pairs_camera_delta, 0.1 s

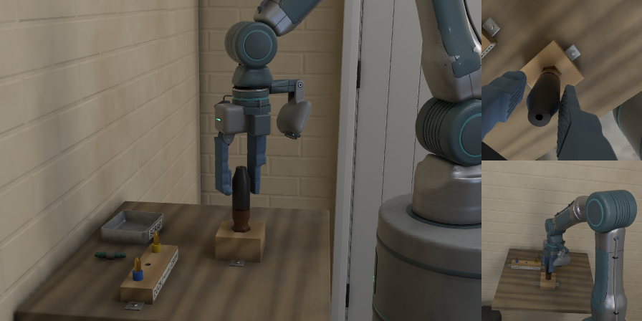R 17 45 1114, 0 97 25, 90 -11 42, 41. Camera 449, 0 -97 -25

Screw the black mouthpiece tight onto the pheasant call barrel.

position x=-7 y=-2 z=+7 rotation rx=+0.1 ry=-31.5 rz=-8.3
